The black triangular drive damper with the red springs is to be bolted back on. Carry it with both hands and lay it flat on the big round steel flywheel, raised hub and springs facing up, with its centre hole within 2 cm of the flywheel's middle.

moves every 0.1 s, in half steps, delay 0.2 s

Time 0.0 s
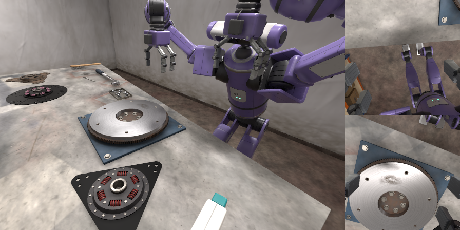C529 R484553457500600500572500430128e485510539 L552536391500600500428500570128e621501350

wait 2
Re513484502
Re522474504
R500500500500502500460e521478505 L498500499500500500460
R500502497496506499460e511492508 L496504495499498502460
R496506495490510500460e503510517 L488508489496498502460
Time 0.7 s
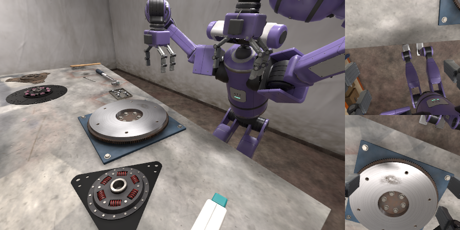C529 R484553457500600500572500430126e489506540 L552536391500600500428500570126e620501350

R492510491484520501460 L480516480495496504460
R487514483480530497460 L471522471494494505460
R479518467474540495460 L463528463491492506460
R470520453472546491460 L458534456490492507460
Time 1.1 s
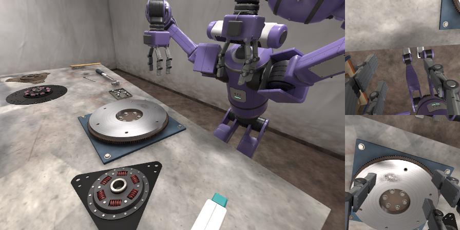C529 R483554456499600491563493422081e487512544 L548539387498600497427500568063e620502349

R463520438471552489460 L457538454488492509473e489510494
R457522426472554487500e473526485 L454538451488490509500e489510494
R454522421475550484500e438568467 L452540450488490509500e488514493
R452520417479548482500e412616445 L450542450490490510500e484518491
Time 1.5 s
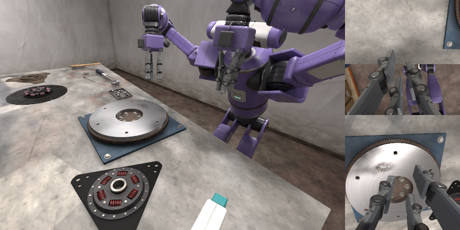C529 R476559444499596470530472409014e484516544 L539546378493599489422501563014e616504347

R452520410481546481500 L448542449490490510500e484518491
R451522404483546480500 L451542449490492510500e483516493
R450520399484546478500 L454540451490492510500
R450520396485546477500 L454540451490492510500
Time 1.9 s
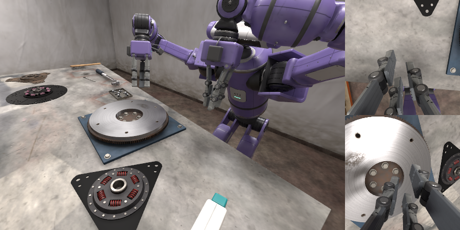C529 R466563426500590456492456410014e467541529 L528555367488598482418501557014e612508345

R448522392486546475500 L451542452490492510500
R447524389487546473500 L450542450489490512500
R450524389490546473500 L451542449489490512500
R452524390490546473500 L451540452492492511500e478516496
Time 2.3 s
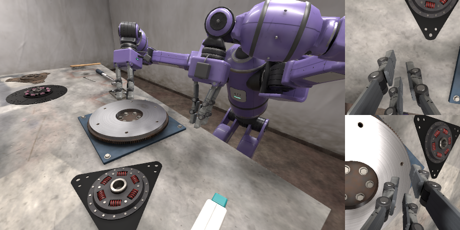C529 R455567403500585448455453424014e459553508 L518564356483595474414499551014e607513344

R455526390491546471500 L451540452492492511500
R457528389493548470500 L451540452491492513500
R460532389494550468500 L451542452491492513500
R467534389495552466500 L450540450491492513500
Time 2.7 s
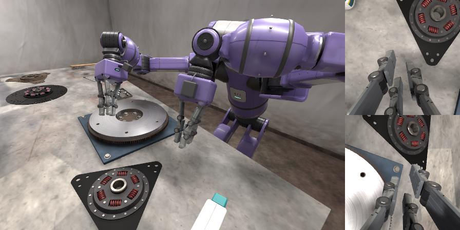C529 R444573375500582443420466451014e459559485 L506574344477591465411495545014e601517343

R475538392494554464500 L448538452491490513500
R483542398496556462500 L450538453491490513500
R494544414497554463500 L453536456491492513500e472520501
R505540429498550466500 L457530461492492514500
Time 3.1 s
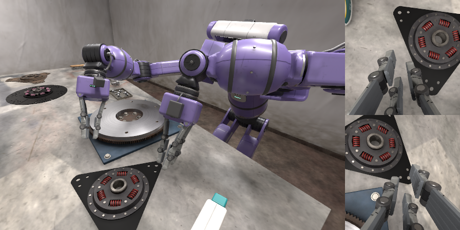C529 R439580354500581441402487483014e464562462 L496582334472587458409490540014e594523342

R514536451499544472500 L462524467493494512500
R515532469497534478500 L470520473493494510500
R512526484497524483500 L479512482495496506500
R506516492500514490500 L487508491
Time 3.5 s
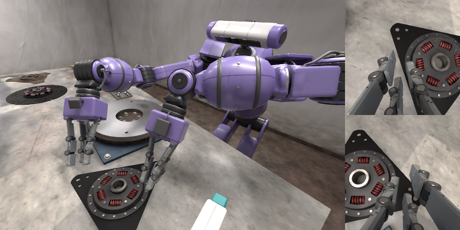C529 R441587339499580440402511517014e469564452 L487589326468582452408485536014e589527343

L495502496499500502500
R503502500 L500500500499500502500
hold
hold
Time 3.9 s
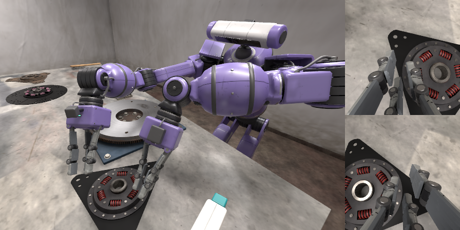C529 R443590337499580440405517525014e469566451 L485590324467580450408483535014e588529343

hold
R501508498 L501508498
R504518498 L500518497
R506530499 L497530500
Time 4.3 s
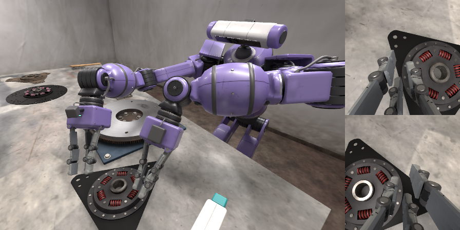C529 R443591337499580440405517525014e469566451 L485591324466580450408483535014e588529343

R506536499 L493536502
R507534498 L490532503
R511522496 L490522503
R514514495 L489514504
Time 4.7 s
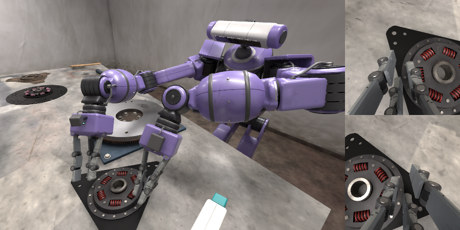C529 R445598337499580440405517525014e470570452 L483598324466580450408483535014e586532342

R515508496 L486510505
R516504495 L482504507
R518500493 L481498509
R523496492 L480494510
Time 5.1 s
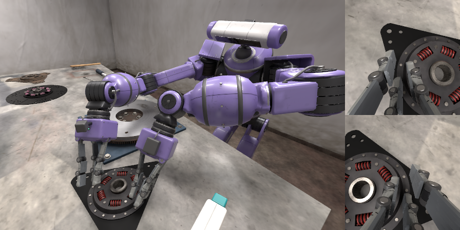C529 R448600336499580440405517525014e470571452 L481600325467580450408483535014e583534343

R531494488 L477492515
R538492486498500496500 L471490519
R543492482 L466488522
R543488482 L466484522
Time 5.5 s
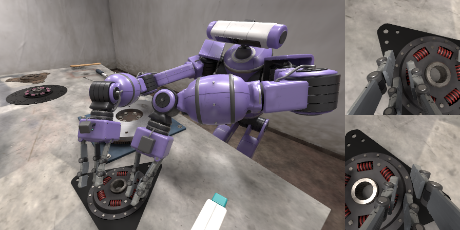C529 R449600336495581441404513526018e470571452 L479600326470581449407487534018e579534345

R543484479496498489506 L466480520
R543474479495498486500 L466472520502502514505
R543462479 L466460522504502515500
R544450480 L469450525
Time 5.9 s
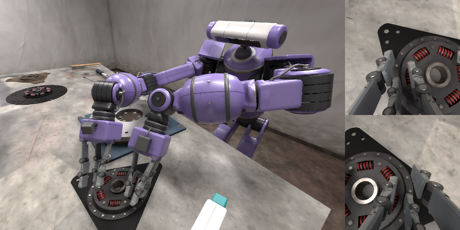C529 R449599335493582443404511526019e470570451 L478599325473581448406490533019e578533346

R543448482 L471446526
R543454482 L469452525e502482504
R541462481 L469462525e499484504
hold
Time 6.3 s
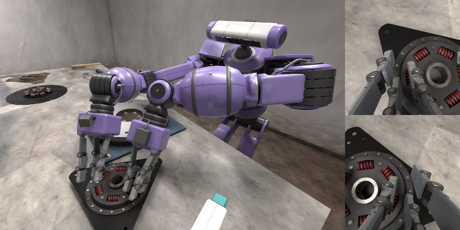C529 R449593335493582443404510526019e470567450 L478593326473581448406490533018e578530346

R544476480 L471476523
hold
hold
hold
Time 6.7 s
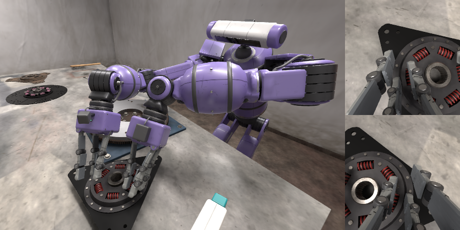C529 R449592335493582443404510526019e470566450 L478591326473581448406490533018e578529347

R543466485 L471466526
R542450491 L472452531
R539442504 L470444545
R537444520 L467446562
R531450545 L460448588
